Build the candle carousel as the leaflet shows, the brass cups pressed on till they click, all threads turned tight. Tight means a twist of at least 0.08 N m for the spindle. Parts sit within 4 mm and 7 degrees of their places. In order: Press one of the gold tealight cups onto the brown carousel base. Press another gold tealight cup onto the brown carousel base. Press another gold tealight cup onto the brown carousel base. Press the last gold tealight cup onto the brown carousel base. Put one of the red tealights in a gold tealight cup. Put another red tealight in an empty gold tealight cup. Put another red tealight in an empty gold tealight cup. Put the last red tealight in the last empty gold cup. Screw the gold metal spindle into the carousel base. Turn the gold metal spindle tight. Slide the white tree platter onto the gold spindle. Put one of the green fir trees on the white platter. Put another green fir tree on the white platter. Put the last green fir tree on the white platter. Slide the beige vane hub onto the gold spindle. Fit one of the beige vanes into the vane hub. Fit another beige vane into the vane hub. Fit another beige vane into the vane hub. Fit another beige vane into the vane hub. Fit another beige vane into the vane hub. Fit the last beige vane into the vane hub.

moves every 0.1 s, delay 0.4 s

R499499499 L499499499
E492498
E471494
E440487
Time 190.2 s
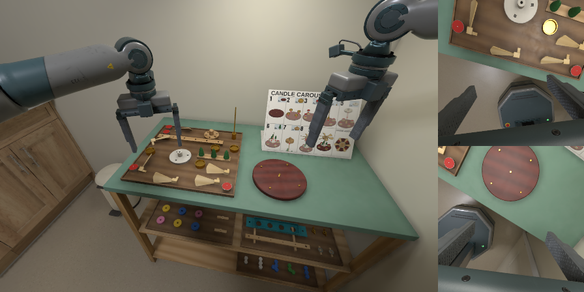C538 R576571348500600500597500524128e636495287 L450590363500600500597500524128e386534308 E486538

E406480
E377473
L500499498 E357469
E347467
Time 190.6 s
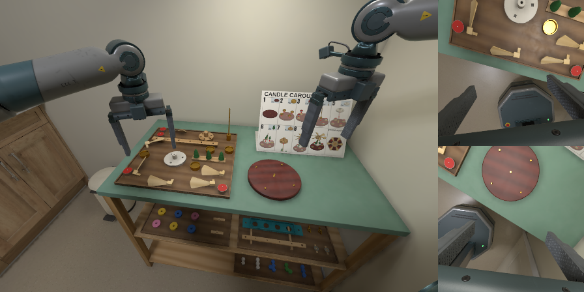C537 R569571352500600500595500530128e632495295 L442590360500600500595500530128e382534301 E483537

E349467
E362470
E385475
E417482
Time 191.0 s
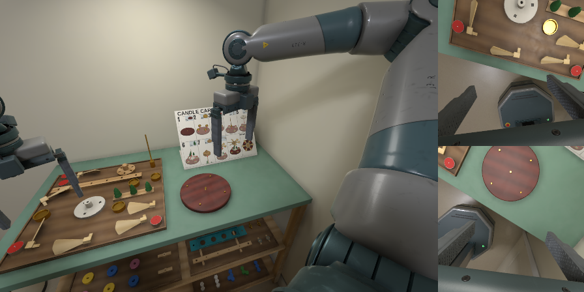C530 R500574369500600500569500573128e583498350 L385592314500600500568500573128e362537233 E454531

hold
hold
hold
hold
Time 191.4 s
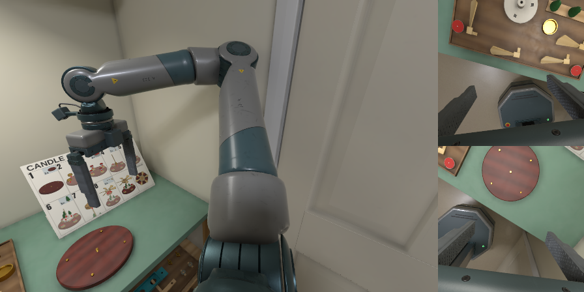C523 R424577346500600500518500598128e503500375 L357595238500600500518500598128e381539157 E421523

hold
hold
hold
E502500
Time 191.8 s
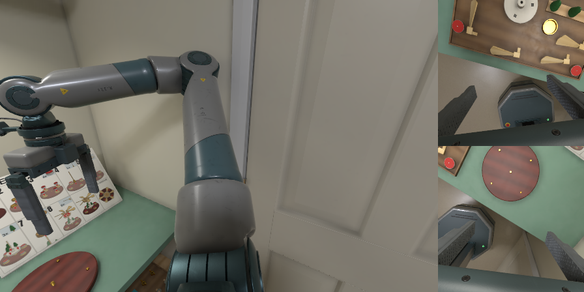C522 R411577336500600500507500600128e486501374 L357596221500600500507500600128e390540144 E414522

E514502
E535506
E561511
E589515
E614519
E637523
E655526
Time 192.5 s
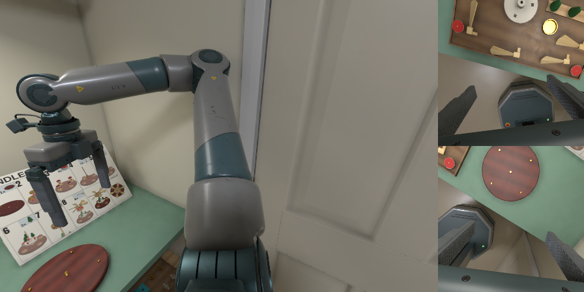C523 R419577343500600500514500599128e498501375 L357595232500600500514500599128e384540152 E419523

E668528
E676529
E678530
E675529
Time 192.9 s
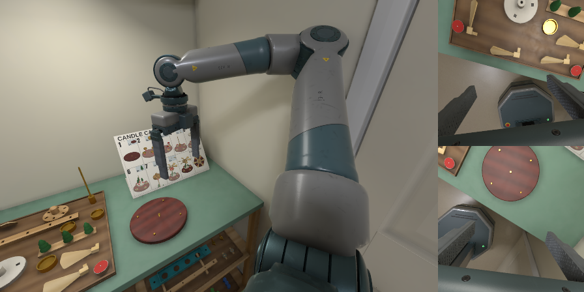C527 R482575368500600500559500581128e567499360 L376593299500600500559500581128e362538216 E446527

E666528
E653525
E634522
E611518
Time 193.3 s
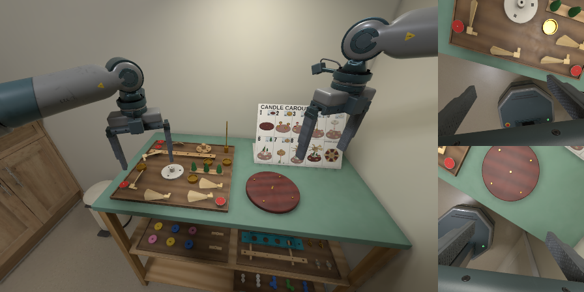C534 R582572343500600500598500520128e638496280 L457591365500600500598500520128e390535313 E489535

E584514
E555509
hold
hold
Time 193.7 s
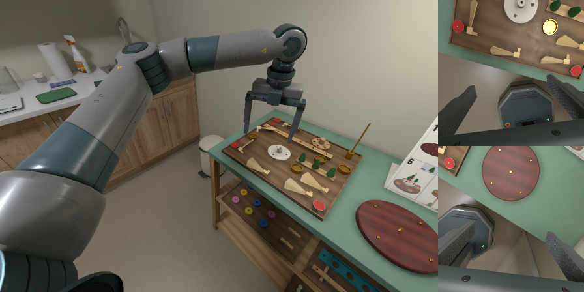C540 R634570272500600500590500457128e642494188 L547589365500600500590500457128e463533363 E526541

hold
hold
hold
hold
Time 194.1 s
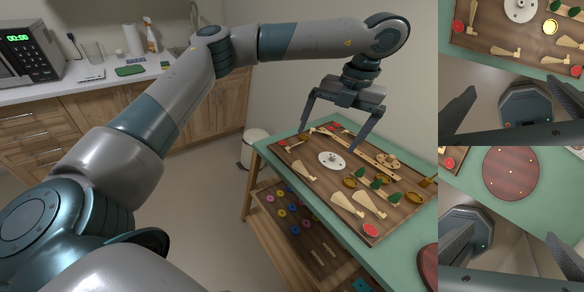C543 R641569240500600500577500437128e628493156 L578588350500600500577500437128e496532368 E540543

hold
R489498506
R479497515
R465495527
R456495536
R452495539
R455495536e494478541
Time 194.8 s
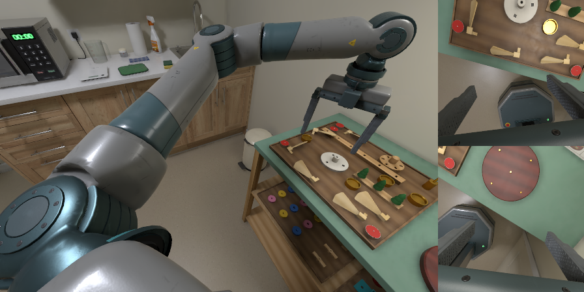C543 R640569239500600500577500436128e627493155 L579588350500600500577500436128e497532368 E540543

R463496528e501490532
R473497520e504497523
R484498511
hold
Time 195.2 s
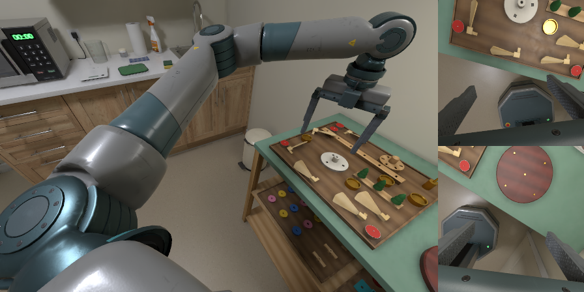C543 R630568248500600500577499436128e624484166 L579588350500600500577500436128e497532368 E540543

hold
hold
hold
hold
